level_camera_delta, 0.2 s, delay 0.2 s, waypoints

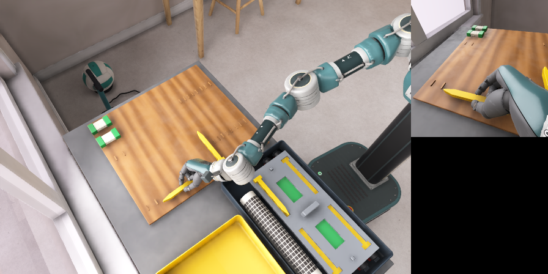R -96 976 378, -49 79 -36, -59 0 81, 1, tips 15 35 124, 16 60 125, 7 44 71, -10 40 63, -21 39 57. Base. Camera 1005, -2 87 50, 100 3 0

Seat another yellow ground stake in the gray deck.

R529448502499484500499t501509497i501491497m500500496r500500496l501501498 B500501500
